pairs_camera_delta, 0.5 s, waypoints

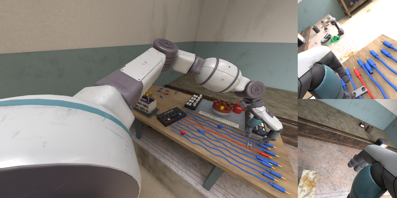R 678 155 9, 0 86 52, 94 -17 29, 119, tips 21 -14 152, 30 130 154, 6 130 155. L 544 195 517, 0 86 52, -72 -36 59, 14, tips 21 -34 153, 23 -82 155, 9 -54 93. Base. Head 70 31. Camera 497, 0 -86 -52

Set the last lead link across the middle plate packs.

R: position x=+0 y=+0 z=+0 | L: position x=+0 y=+36 z=+22 rotation rx=+0.1 ry=+0.0 rz=-0.2 grip=+1 thumb thumb_x=+0 thumb_y=+1 thumb_z=+0 index index_x=+0 index_y=+0 index_z=+0 middle middle_x=-1 middle_y=+0 middle_z=+0 | base forward=+0 left=+0 turn_left=+0.0
